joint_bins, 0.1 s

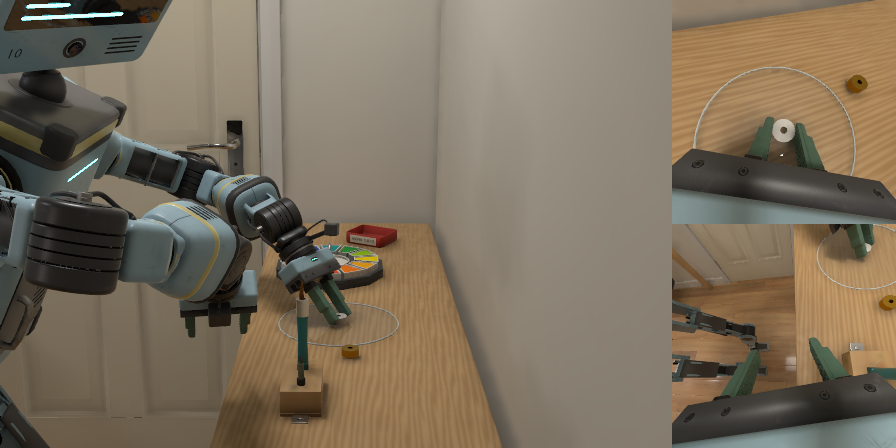R joints 123 51 -112 125 -70 40 -42, 377 -88 99, -11 63 -77, 98 19 1, 68. L joints 80 52 -72 110 -132 49 27, 559 182 19, 54 -38 -75, -58 -82 -1, 29. Torso joints 417. Base. Camera 574 -1438 621, -1 97 -26, 100 1 0

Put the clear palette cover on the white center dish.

128 128 128 128 128 128 128 157 129 130 130 131 130 131 129 44 128 128 128 128
